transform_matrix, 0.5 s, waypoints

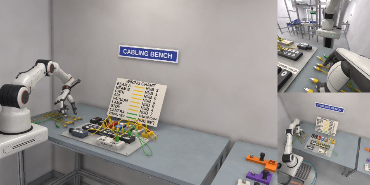R 600 129 56, 0 -51 -86, -100 -3 1, 45, tips 22 20 175, 21 112 176, 9 62 105, -14 58 94, -30 56 85. Base. Camera -794 -1199 671, 85 47 -22, 50 -87 6
matrix: 0.030 -1.000 0.004 0.600 -0.857 -0.028 -0.515 0.129 0.515 0.012 -0.857 0.056; gripper: 0.045; thumb: 0.022 0.020 0.175; index: 0.021 0.112 0.176; middle: 0.009 0.062 0.105; ring: -0.014 0.058 0.094; little: -0.030 0.056 0.085
base: 0.000 0.000 0.000

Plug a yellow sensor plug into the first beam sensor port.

matrix: 0.028 -1.000 0.009 0.601 -0.859 -0.028 -0.511 0.128 0.511 0.007 -0.859 0.050; ring: -0.014 0.058 0.093
